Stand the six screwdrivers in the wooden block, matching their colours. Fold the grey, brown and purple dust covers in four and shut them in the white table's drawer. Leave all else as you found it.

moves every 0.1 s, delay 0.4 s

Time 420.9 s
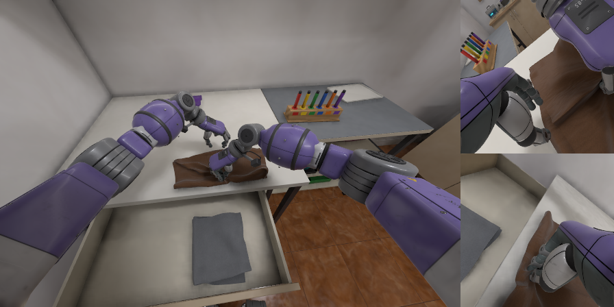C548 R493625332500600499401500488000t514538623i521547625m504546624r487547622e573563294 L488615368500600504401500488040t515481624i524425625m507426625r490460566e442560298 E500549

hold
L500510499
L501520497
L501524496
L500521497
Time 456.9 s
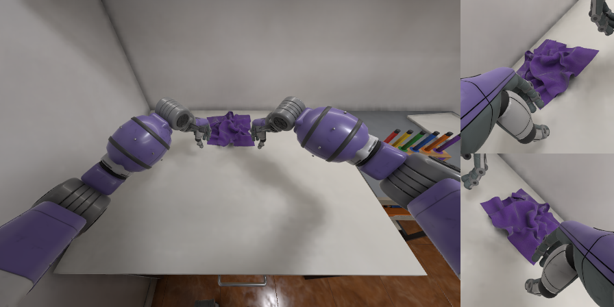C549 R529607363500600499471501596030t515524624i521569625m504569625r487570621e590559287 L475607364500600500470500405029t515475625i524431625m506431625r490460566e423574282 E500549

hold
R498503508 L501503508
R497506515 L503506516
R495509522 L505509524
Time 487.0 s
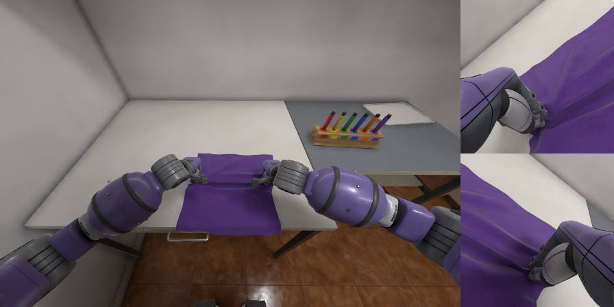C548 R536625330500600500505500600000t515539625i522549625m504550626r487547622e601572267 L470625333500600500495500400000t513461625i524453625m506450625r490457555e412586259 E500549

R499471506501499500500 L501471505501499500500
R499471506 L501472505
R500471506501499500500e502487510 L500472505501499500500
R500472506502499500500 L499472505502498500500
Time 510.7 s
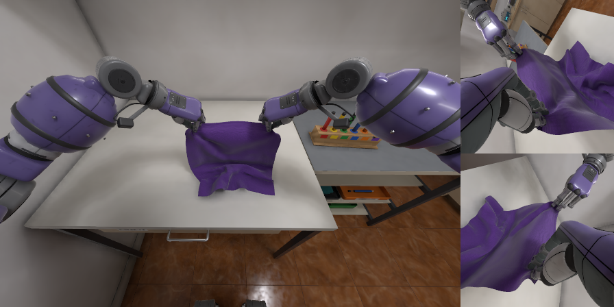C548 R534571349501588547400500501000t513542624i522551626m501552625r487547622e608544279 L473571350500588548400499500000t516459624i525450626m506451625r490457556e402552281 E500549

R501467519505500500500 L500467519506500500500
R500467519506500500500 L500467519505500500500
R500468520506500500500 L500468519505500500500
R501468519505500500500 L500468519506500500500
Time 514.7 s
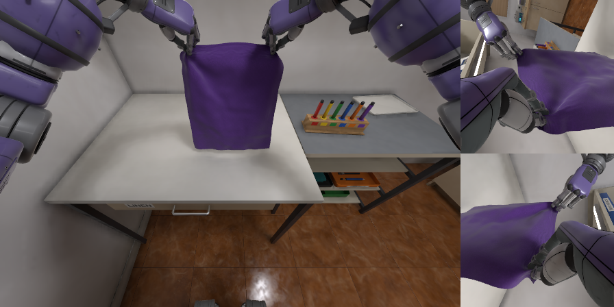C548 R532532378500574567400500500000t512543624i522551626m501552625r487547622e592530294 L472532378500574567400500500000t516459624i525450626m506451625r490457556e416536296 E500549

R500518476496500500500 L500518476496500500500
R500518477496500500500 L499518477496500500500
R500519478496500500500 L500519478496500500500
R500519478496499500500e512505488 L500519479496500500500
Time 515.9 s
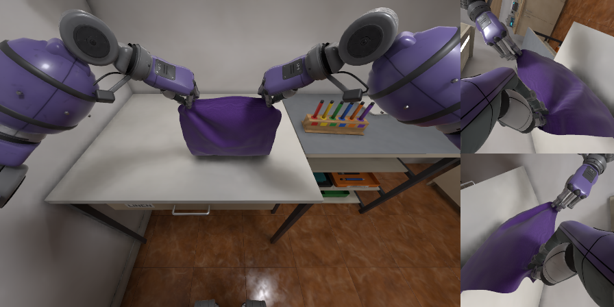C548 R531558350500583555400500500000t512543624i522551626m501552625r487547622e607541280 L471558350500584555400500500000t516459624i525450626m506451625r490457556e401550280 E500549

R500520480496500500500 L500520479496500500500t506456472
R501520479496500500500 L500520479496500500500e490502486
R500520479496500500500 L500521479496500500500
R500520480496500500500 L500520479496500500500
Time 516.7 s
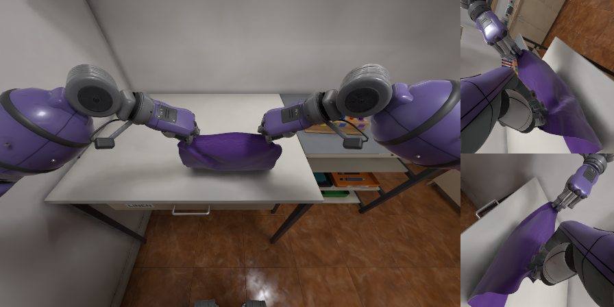C548 R531576331500589545400500500000t512543624i522551626m501552625r487547622e614546270 L471576331500589545400500500000t516459624i525450626m506451625r490457556e393555268 E500549

R500518481496500500500 L500518481496501500500
R500515484497500500500 L500516484497500500500
R500512488497500500500 L500512488498500500500
R500509491 L500509491498500500500
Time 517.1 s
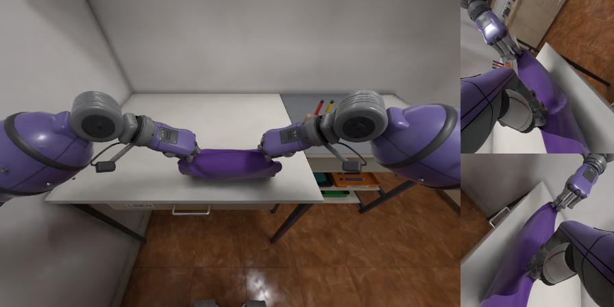C548 R531585322500592539400500500000t512543624i522551626m501552626r487547622e616548265 L471585322500592539400500500000t516459624i525450626m506451625r490457556e390557262 E500549

R500505495499500500500 L500505495
L500502498499500500500
hold
hold
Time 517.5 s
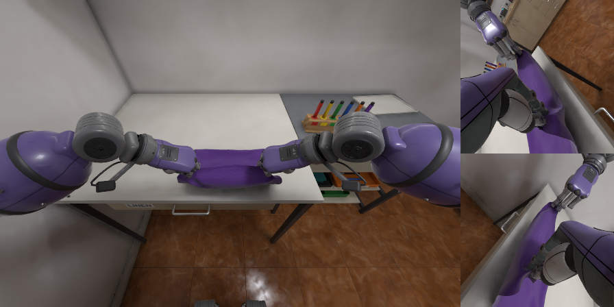C548 R531591315500594535400500500000t512543624i522551626m501552626r487547622e618549262 L471591315500594535400500500000t516459624i525450626m506451625r490457556e388557259 E500549

hold
hold
hold
R501500508 L500499508
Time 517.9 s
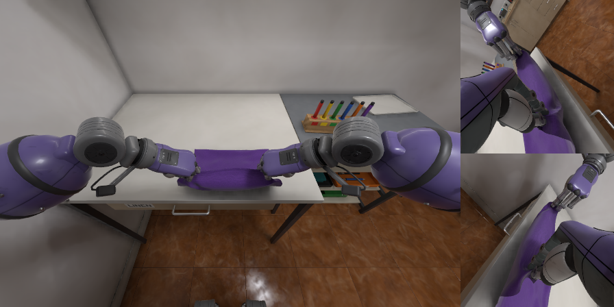C548 R531592314500594534400500500000t512543624i522551626m501552626r487547622e618549262 L471592314500594534400500500000t516459624i525450626m506451625r490457556e388557258 E500549

R502500516499500500500 L501499516499500500500
R503499523498500500500 L502499523498500500500
R503499527 L503499527498500500500
R504499529498500500500i496471484 L503499529498500500500
R504499529 L502499529498500500500
R503501530498500500500 L502501529498500500500
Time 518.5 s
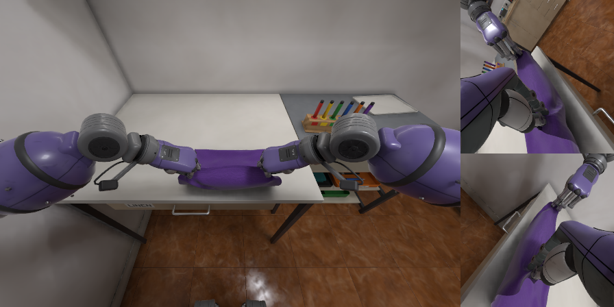C548 R531592319500594533400500500000t512543624i522551626m501552626r487547622e616550265 L472592319500594533400500500000t516459624i525450626m506451625r490457556e391559263 E500549

R502504529498500500500 L501505528498500500500
R502508529497500500500 L501509528498500500500
R501510528497500500500 L500510527498500500500
R500511527497500500500e484502517 L500511527497500500500
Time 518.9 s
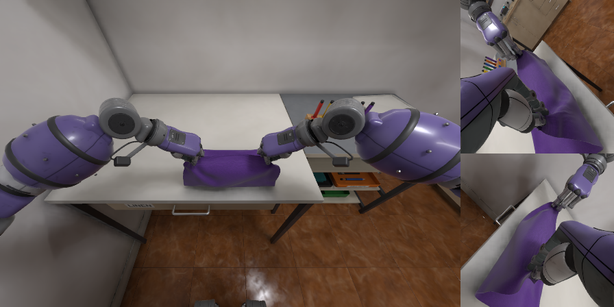C548 R533592331500595530400500500000t512543624i522551626m501552626r487547622e611551272 L473592331500595530400500500000t516459624i525450626m506451625r490457556e398561271 E500549

R500512527497500500500 L500512527497500500500
R500513526498500500500 L500513525497499500500
R500515525498500500500 L499514524497499500500
R500518523497501500500 L499518522498500500500
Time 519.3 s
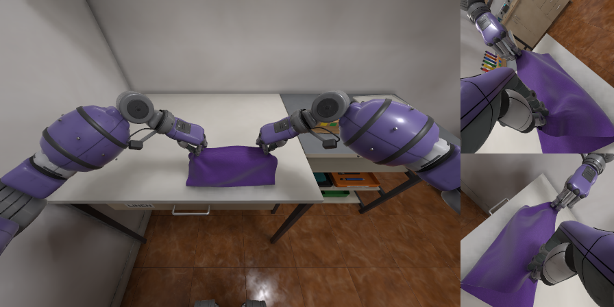C548 R533596344500597526400500500000t512543624i522551626m501552626r487547622e603553279 L473596344500597526400500501000t516459624i525450626m506451625r490457556e406562279 E500549

R500521520497501500500 L500521520498500500500
R500522519497500499500 L500522519497500501500
R501522518497500500500 L500521518497500501500
R500524517497500500500 L500523517497500500500
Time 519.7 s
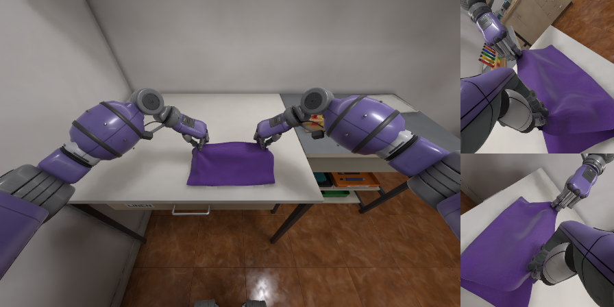C548 R533602355499598521400499500000t512543624i522551626m501552626r487547622e594555286 L473602354501598521400501500000t516459624i525450626m506451625r490457556e414563285 E500549

R500525516497500500500 L500525516497499500500
R500522513497500499500 L500522513497499500500
R501520509497501499500 L500519509497500501500
R501515506498501500500 L500515506498500501500
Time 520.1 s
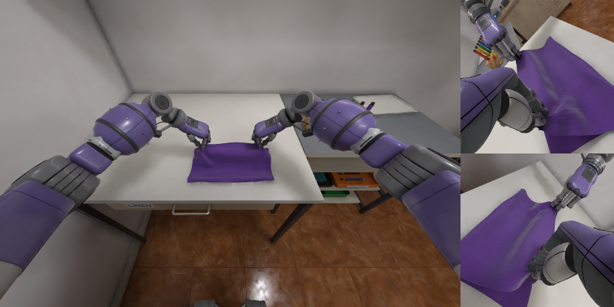C548 R533612363499599516400499500000t512543624i522550626m501552626r487547622e583558292 L473612362501599516400501501000t516459624i525450626m506451625r490457556e425563291 E500549

R500510504499500500500 L500510503
R500506502 L499506501499500500500
R500502501
hold
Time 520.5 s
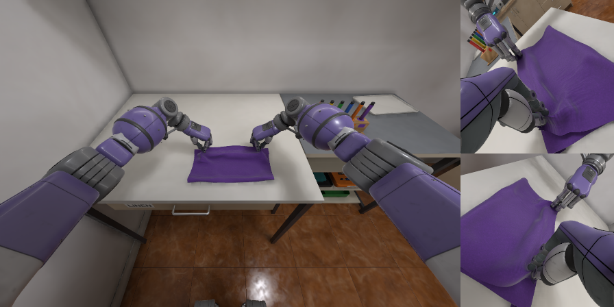C548 R533621368500599511400500500000t512543624i522550626m501552626r487547622e571558297 L474621367500599511400500500000t516459624i525450626m506451625r490457556e435562295 E500549

hold
hold
hold
R501501500
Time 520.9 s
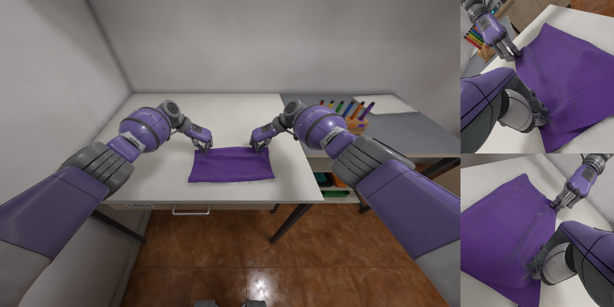C548 R533623369499599511400500500000t512543624i522550626m501552626r487547622e569558298 L473623368501599510400501501000t516459624i525450626m506451625r490457556e437562296 E500549

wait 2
R501500500
R501495499501500500500 L500495500501499500500
R500485498503501500500 L499485499504499500500
R500475496505501500500 L499475496506500500500e472501490
R499467495507500500500e534492489 L499467494508500500500e469498489
R499463494509500500500 L499463494509500500500e470496489
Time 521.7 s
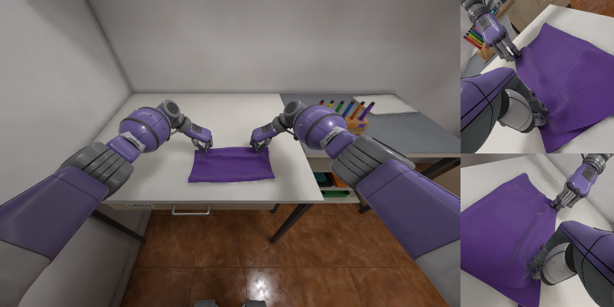C548 R533622369500599511400500500000t512543624i522550626m501552626r487547622e570558297 L473622368500599511400500500000t516459624i525450626m506451625r490457556e435562296 E500549

R499460494509500500500 L499461494509500500500
R499460494509500500500 L499461494509500500500
R499461494509500500500 L499461495509500500500
R499463496508500500500 L499463497508500500500
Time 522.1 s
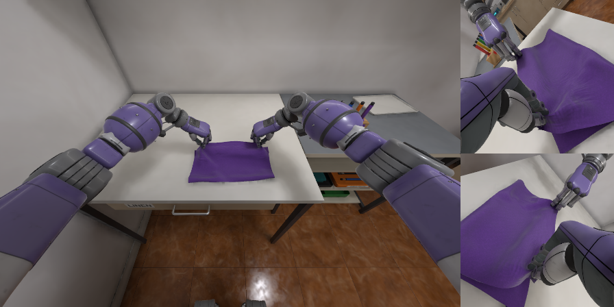C548 R533610367500598522400500500000t512543624i522551626m501552626r487547622e584556292 L473609366500598522400500500000t516459624i525450626m506451625r490457556e423562291 E500549

R499461499508500500500 L499462500508500500500
R499462503508500500500 L499463503508500500500
R500463507508500500500e506485501 L499462507508500500500
R500464510508500500500e502484504 L500464510508500500500
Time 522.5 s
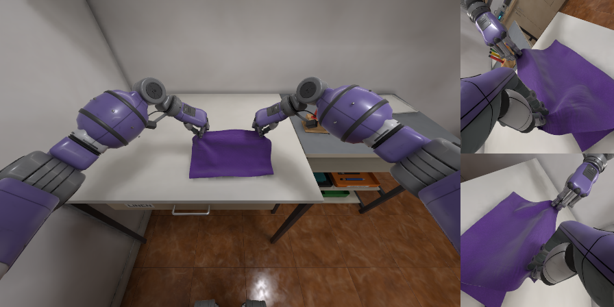C548 R533592365501594535400501500000t512543624i522551626m501552626r487547622e593551289 L473592365499594535400499500000t516459624i525450626m506451625r490457556e414558288 E500549

R500464511507500500500e500486504 L500465512507500500500
R500463512507500500500e498486505 L500463512507500500500
R500465512507500500500e497487505 L500464512507500500500
R500463512508500500500e497486505 L500463512508500500500
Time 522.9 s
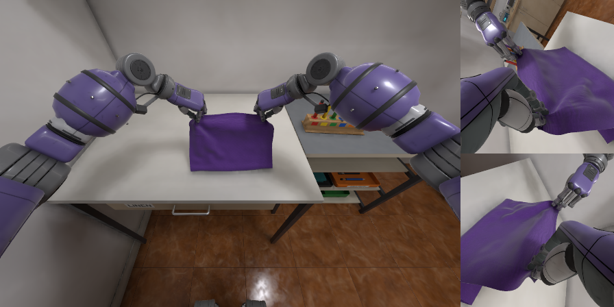C548 R532576368501589546400501500000t512543624i522551626m501552626r487547622e596545289 L472575368499589546400499499000t516459624i525450626m506451625r490457556e412553289 E500549

R500464512508500500500e496486505 L500464512508500500500
R500465513508500500500e495486505 L500465512508500500500
R500464513507500500500 L500464513507500500500
R500465514506500500500 L500466514506500500500
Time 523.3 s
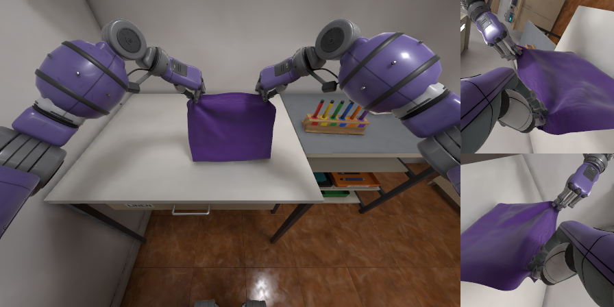C548 R532559374501583555400501500000t512544624i522551626m501552626r487547622e595539291 L472559373499583556400500500000t516459624i525450626m506451625r490457556e414547292 E500549

R500465515506500500500 L500466515506500500500
R500465517505500500500 L500465517505500500500
R501466518505500500500 L499465518505500500500
R500470516504500500500 L500469516504500500500
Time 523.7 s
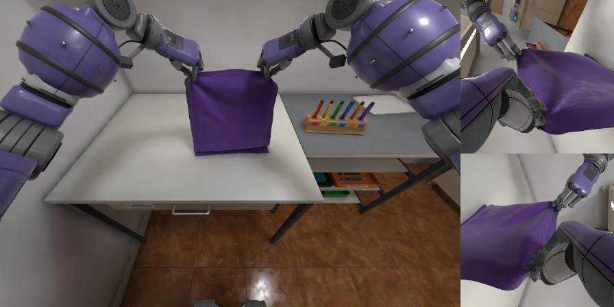C548 R532544380501577564400501500000t512544623i522551626m501552626r487547622e591533294 L472544379500577564400500500000t516459624i525450626m506451625r490457556e417540296 E500549

R500473514504501500500 L500473513504500500500
R500477511503501500500 L500477511
R500484508502500500500 L500484508502499500500
R500490505502500500500 L500491505502499500500
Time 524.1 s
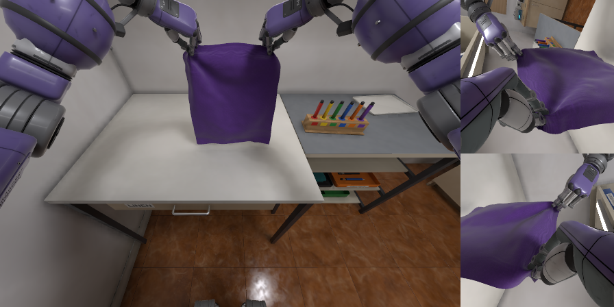C548 R532529387500573569400500500000t512544623i522551626m501552626r487547622e584525298 L473529387500572569400500500000t516459624i525450626m506452625r490457556e423530300 E500549

R500496503 L500496503
hold
hold
hold
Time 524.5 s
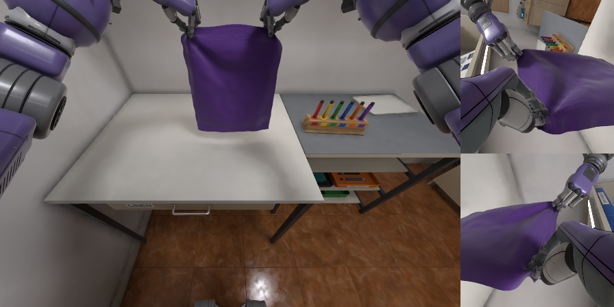C548 R532521391500570571400500500000t512544623i522551626m501552626r487547622e580520300 L473521391500570572400500500000t516459624i525450626m506452625r490457556e427525302 E500549

hold
hold
hold
hold
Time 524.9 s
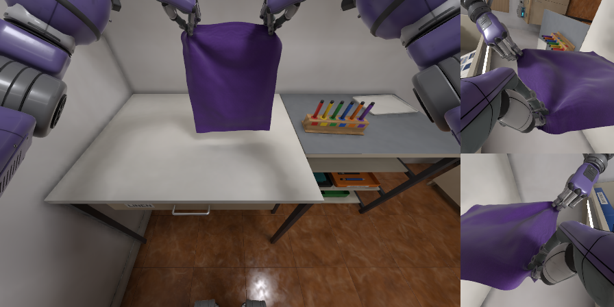C548 R532521392501570571400500500000t512544623i522551626m501552626r487547622e580520300 L473521391500569572400500500000t516459624i525450626m506452625r490457556e427524302 E500549

hold
hold
hold
hold
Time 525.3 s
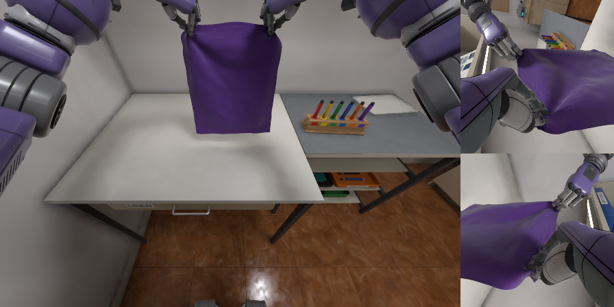C548 R532521392501570571400500500000t512544623i522551626m501552626r487547622e580520300 L473521391499569572400500499000t516459624i525450626m506452625r490457556e427524302 E500549

hold
hold
hold
hold
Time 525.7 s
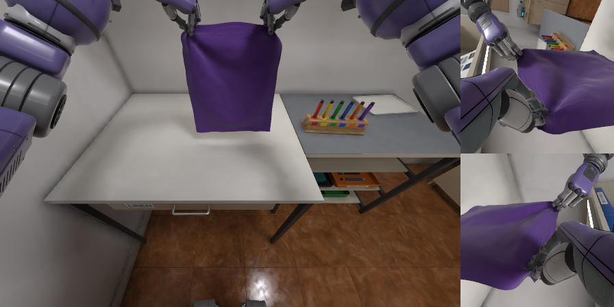C548 R532521392501570571400500500000t512544623i522551626m501552626r487547622e580520300 L473521391499569572400500499000t516459624i525450626m506452625r490457556e427524302 E500549

hold
hold
hold
hold
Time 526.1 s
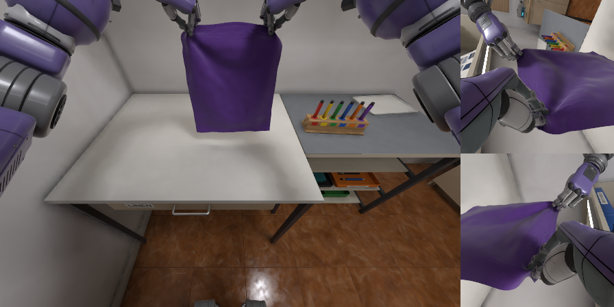C548 R532521392501570571400500500000t512544623i522551626m501552626r487547622e580520300 L473521391499569572400500499000t516459624i525450626m506452625r490457556e427524302 E500549

hold
hold
hold
hold
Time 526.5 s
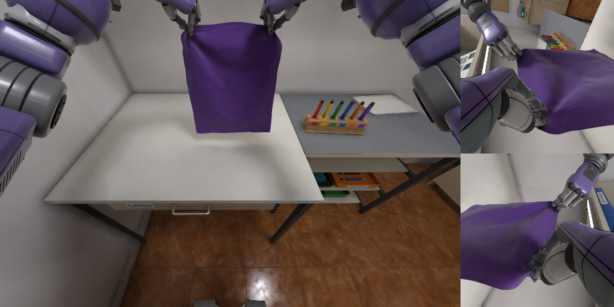C548 R532521392501570571400500500000t512544623i522551626m501552626r487547622e580520300 L473521391499569572400500499000t516459624i525450626m506452625r490457556e427524302 E500549

hold
hold
hold
hold
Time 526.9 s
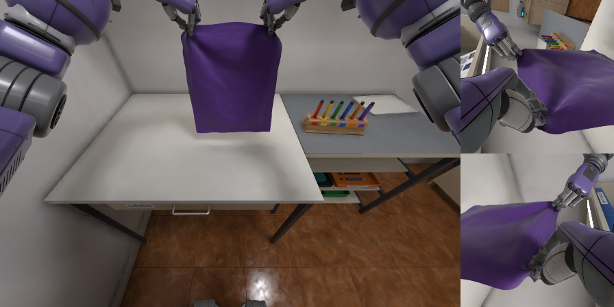C548 R532521392501570571400500500000t512544623i522551626m501552626r487547622e580520300 L473521391499569572400500499000t516459624i525450626m506452625r490457556e427524302 E500549

hold
R500507499 L499507499
R500514497499500500500 L499515498499500500500
R500521495e511513496 L499522497498501500500
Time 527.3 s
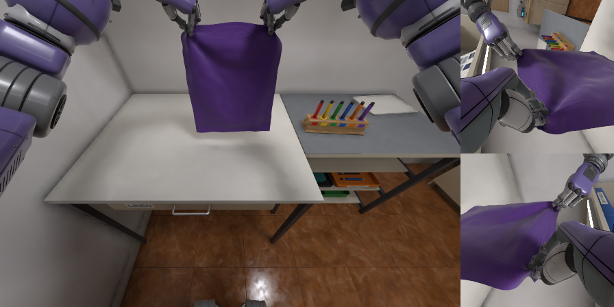C548 R532521392501570571400500500000t512544623i522551626m501552626r487547622e580520300 L473521391499569572400500499000t516459624i525450626m506452625r490457556e427524302 E500549

R500524492499500501500e515514494 L498524494498501500500e488515495
R501521485498500501500 L499521486498500500500e484515493
R500515478497500500500 L499515479497500500500e482514491
R500511475497500500500 L499511475496500500500
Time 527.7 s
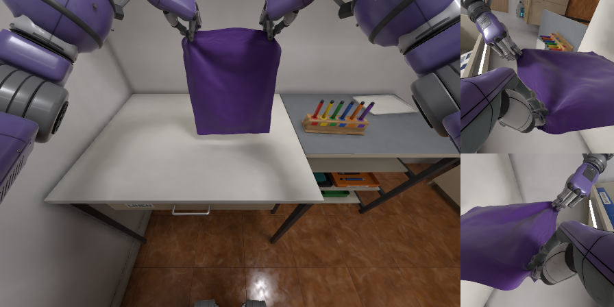C548 R532526390501571571400501500000t512544623i522551626m501552626r487547622e582523299 L472526390500571571400500500000t516459624i525450626m506452625r490457556e425528301 E500549

R500511475496500500500 L500512474496500500500
R501510475497500500500 L500511475497500500500
R501512475497500500500 L499512475496500500500
R500512475496500500500 L499511475496500500500
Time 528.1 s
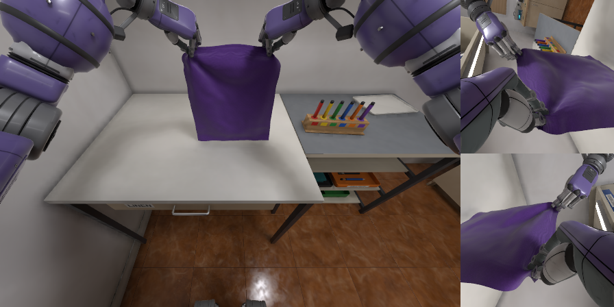C548 R532534382500573568400500501000t512544623i522551626m501552626r487547622e590528295 L472534382500573568400500500000t516459624i525450626m506452625r490457556e418534297 E500549

R500511475496500500500 L500512475497500500500
R500512476497500500500 L500513476497500500500
R501513476497500500500 L499513476496500500500
R501515478496500500500 L499514478496500499500
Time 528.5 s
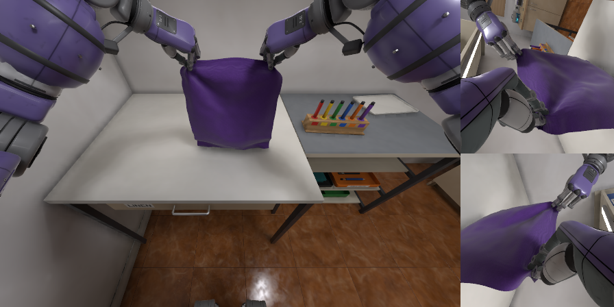C548 R532539370500577564400500501000t512544623i522551626m501552626r487547622e597532290 L472539370500577564400499500000t516459624i525450626m506452625r490457556e411539293 E500549

R500518479495500501500e512504488 L500518478496500499500
R500519480495500500500 L500519480495500500500
R500518481496500500500 L500519481495500500500
R500520480495500500500 L500520480495500500500
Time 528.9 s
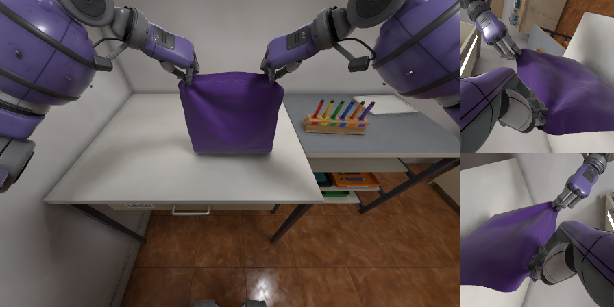C548 R532545360501579561400500501000t512544623i522551626m501553626r487547622e603535285 L472545360500580561400500500000t516459624i525450626m506452625r490457556e406543288 E500549

R500519480496500500500 L499519480496500500500
R500520480496499500500 L500519480496501500500
R500519481496499500500 L500519481496500500500
R501520481496500500500 L500520481496500500500
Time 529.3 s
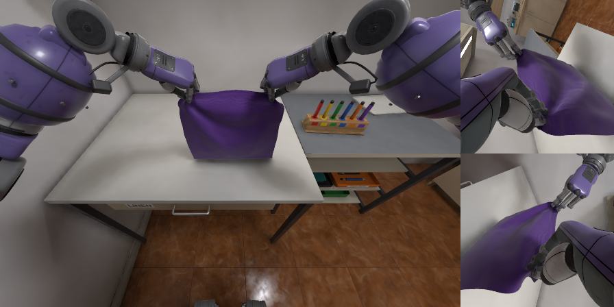C548 R532554351500583555400500501000t512544623i522551626m501552626r487547622e607537281 L472554351500583555400500500000t516459624i525450626m506452625r490457556e402547283 E500549

R500520481496500500500 L500520481496500500500
R500520481496500500500 L499521480496500500500
R500520481496500500500 L500520481496500500500
R500520481496500500500 L500520481496500500500e491502487
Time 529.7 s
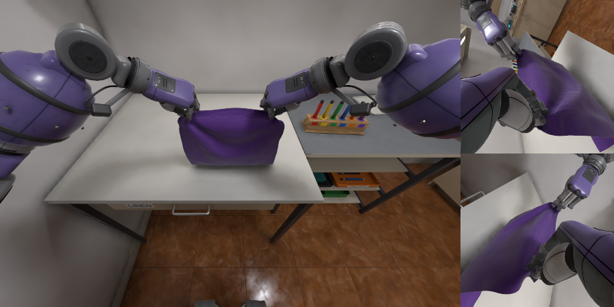C548 R532563342500586551400500500000t512544624i522551626m501552626r487547622e611540276 L472563342500586551400500500000t516459624i525450626m506451625r490457556e398551277 E500549

R500521481496500500500 L500520481496500500500
R500520482497500500500 L499519482497500500500
R500520481497500500500 L499520482497500500500
R500519481496500500500 L500520481496500500500
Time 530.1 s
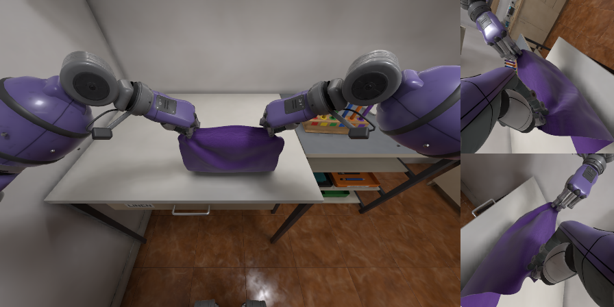C548 R532572333500589545400500500000t512544624i522551626m501552626r487547622e614543271 L472572333500589546400500500000t516459624i525450626m506451625r490457556e394553271 E500549

R500520481496500500500 L500520481496500500500
R500521481496500500500 L500521481496500500500
R500519482497500500500 L500519482496500500500
R500517484497500500500 L500517483497500500500
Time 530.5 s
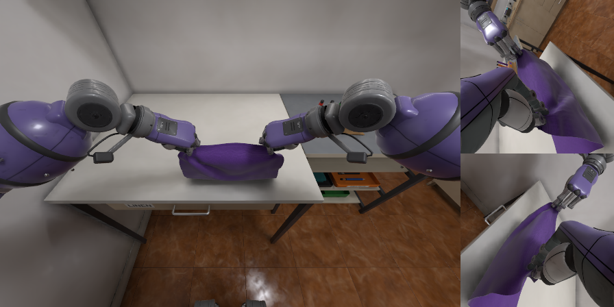C548 R532580325500591541400500500000t512544624i522551626m501552626r487547622e616545266 L472581325500591541400500500000t516459624i525450626m506451625r490457556e391555266 E500549

R500515486497500500500 L499515486498500500500
R500511489498500500500 L499511489498500500500
R500508493 L500508493498500500500
R501504497499500500500 L500504497
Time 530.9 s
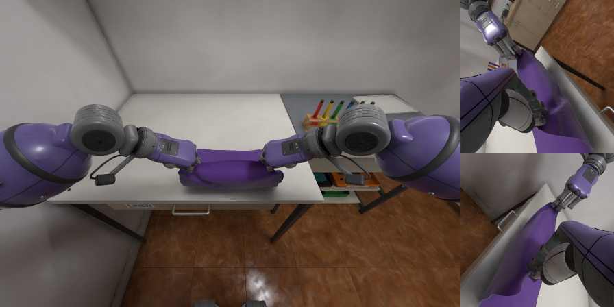C548 R532589317500593536400500500000t512544624i522551626m501552626r487547622e618547262 L472589317500593536400500500000t516459624i525450626m506451625r490457556e389556260 E500549

L500501499
hold
R500500500
hold
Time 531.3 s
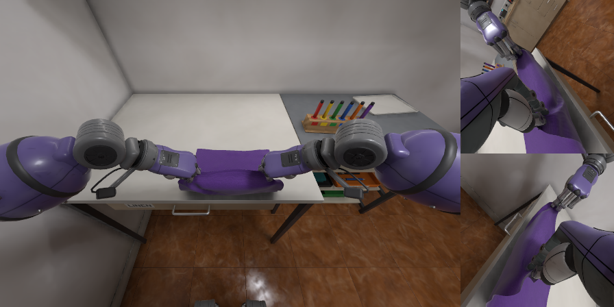C548 R532593313500594534400500500000t512544624i522550626m501553626r487547622e619548260 L472593313500594534400500500000t516459624i525450626m506451625r490457556e388557258 E500549

hold
hold
hold
hold
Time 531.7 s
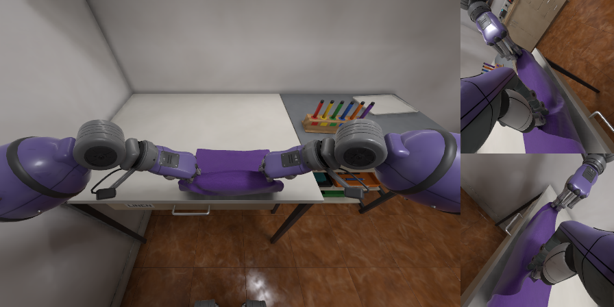C548 R532593313500594534400500500000t512544624i522550626m501553626r487547622e619548260 L472593313500594534400500500000t516459624i525450626m506451625r490457556e388557258 E500549

hold
R501500508e499497504 L501500507
R503499516499500500500 L503499516499500500500
R504499523498500500500 L504499523498500500500
R505500527498500500500 L505499527498500500500
R505499529 L505499528498500500500
R505499528498501500500 L505500528498500501500
R504501528497501500500 L504502528498500501500
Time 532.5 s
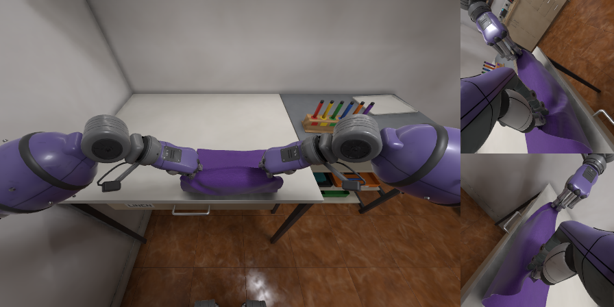C548 R533593319500595533400500500000t512544624i522550626m501553626r487547622e617548263 L473593319500594533400500500000t516459624i525450626m506451625r490457556e391559262 E500549

R503504528498500500500 L503504528498500500500
R501508528498500500500 L501507527497500500500
R501510527497500500500 L500510527497500500500
R500511526497500500500 L500512526497499500500
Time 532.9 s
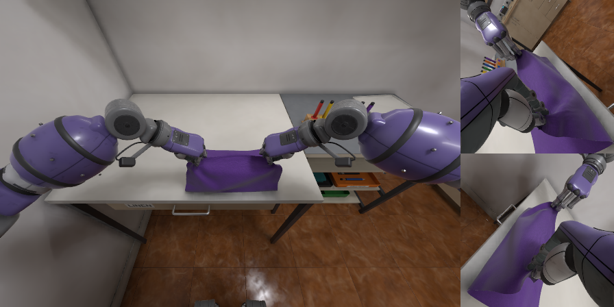C548 R535593332500596529400500500000t512544624i522550626m501553626r487547622e612549270 L475593332500596530400499500000t516459624i525450626m506451625r490457556e398561272 E500549

R500512527498500500500 L500512526497499500500
R500513526497500500500 L500513526497500500500
R500514525497500499500 L500514525498500500500
R500517522497501500500e482503515 L500517522498500500500
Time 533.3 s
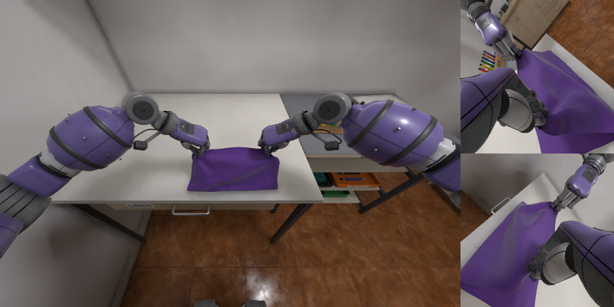C548 R535597343500597525400500500000t512544624i522550626m501553626r487547622e606552277 L476597343500597525400500500000t516459624i525450626m506451625r490457556e406562279 E500549

R500520519497501500500 L500520520497500500500
R501522519498500500500 L500522519497500500500
R501523519498500500500 L500522519497499500500
R500523517497500500500 L499523517497499501500
